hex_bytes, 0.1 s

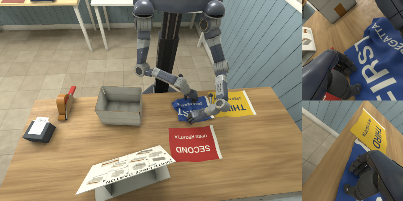R 324 929 620, 0 100 0, 100 0 6, 31, tips 15 24 125, 21 70 125, 4 70 125, -12 70 122, -28 73 110. L 330 930 450, 0 100 1, 100 0 6, 31, tips 15 -24 124, 21 -69 125, 4 -70 125, -12 -71 122, -28 -73 109. Base. Camera 1745, 3 84 54, 100 -3 0

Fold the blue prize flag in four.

800800800800800800B248018248088007DD8038007E68008007E08007FF7E1800800800800800800800B377FF7DD8007FA81D7FF8008217FA80082A800800821800800800800
